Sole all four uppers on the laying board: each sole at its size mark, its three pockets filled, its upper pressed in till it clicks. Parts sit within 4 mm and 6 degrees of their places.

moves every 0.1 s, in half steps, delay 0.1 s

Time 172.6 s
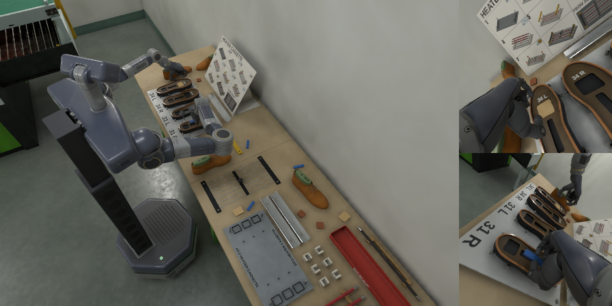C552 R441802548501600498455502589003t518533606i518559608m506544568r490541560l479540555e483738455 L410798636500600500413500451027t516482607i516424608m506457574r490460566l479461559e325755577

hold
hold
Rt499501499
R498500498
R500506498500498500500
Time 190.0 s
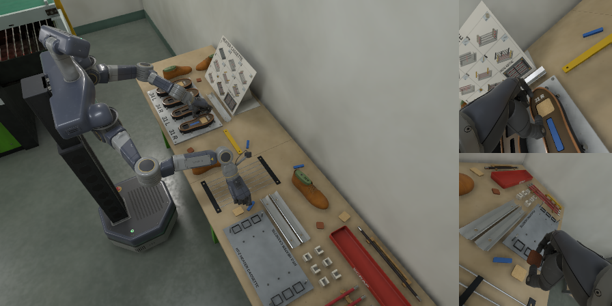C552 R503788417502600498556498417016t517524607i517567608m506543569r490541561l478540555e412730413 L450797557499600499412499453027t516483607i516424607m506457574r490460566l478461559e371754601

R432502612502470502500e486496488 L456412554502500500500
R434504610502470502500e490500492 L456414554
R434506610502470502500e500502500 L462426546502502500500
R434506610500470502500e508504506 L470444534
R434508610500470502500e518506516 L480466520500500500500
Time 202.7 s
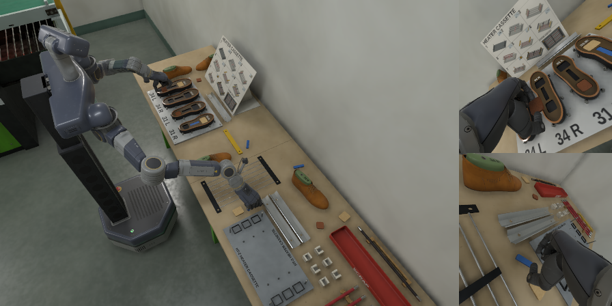C552 R514806420500600500583500445012t517528606i518566607m506543574r490540566l478539560e416734417 L393784598503600501412503452016t517476607i517433608m506456568r490459562l479460556e310765626

L470490560502474500500
L484494532502486502500
hold
hold
L498500500
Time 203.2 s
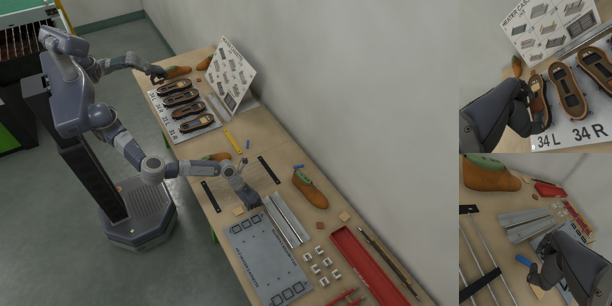C552 R514806420500600500583500445012t517528606i518566607m506543574r490540566l478539560e416735417 L388782609502600502421503439016t517476607i517433608m506456568r490459562l479460556e302764626

R498498504
R506506516498500498500
R514516526496500496500
R512532522
R506544510
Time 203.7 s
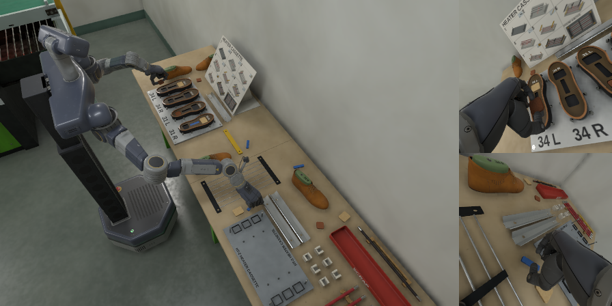C552 R516809423502600499583498445012t517528606i518566607m506543574r490540566l478539560e418736420 L388782609502600502421503439016t517476607i517433608m506456568r490459562l479460556e302764626

R500542502
R498532500
R498516500
hold
hold
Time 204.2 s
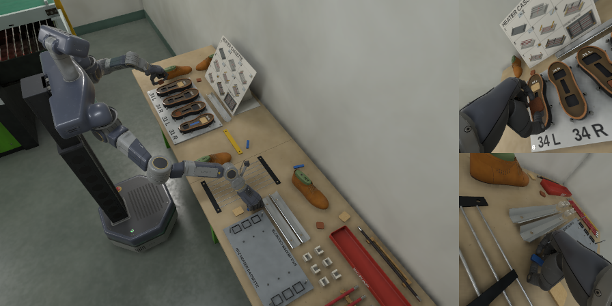C552 R517817424502600499583498445012t517528606i518566607m506543574r490540566l478539560e420742423 L388782609502600502421503439016t517476607i517433608m506456568r490459562l479460556e302764626

Rt500504501i500496501
hold
Rt501504500i501495500
Ri501495500
Rt501502500i501495500
Rt500502500i500495500
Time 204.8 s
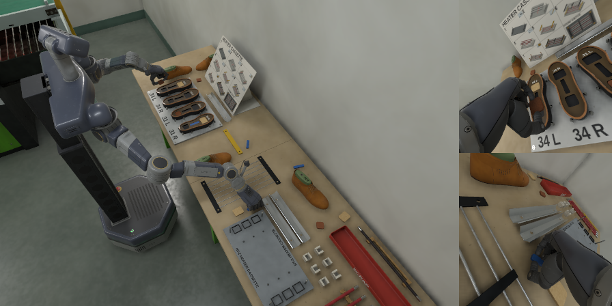C552 R517817424502600499583498445005t517532606i518561608m507543574r490540566l478539560e420742423 L388782609502600502421503439016t517476607i517433608m506456568r490459562l479460556e302764626

R496500502t500499500i500499500
Rt500500499i500499499m500500498r500500498l501500498
Rm500500497r500500497
Rt500503499i500497499m500500497r500500497l501500497
Rm500500497r500500497
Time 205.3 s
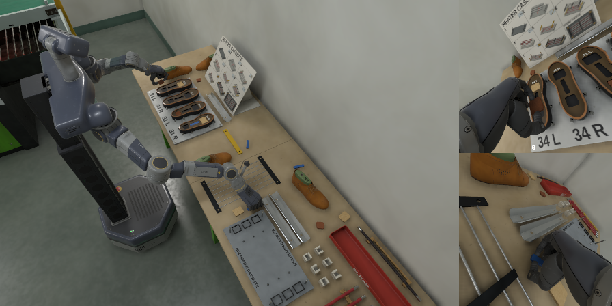C552 R517817424502600499583498445004t518532606i518558607m507543572r490540564l479539558e420742423 L388782609502600502421503439016t517476607i517433608m506456568r490459562l479460556e302764626

Rr500501498l500501498
Rm500500498r500501498
R498498500
R498486500
R498468500e498478494
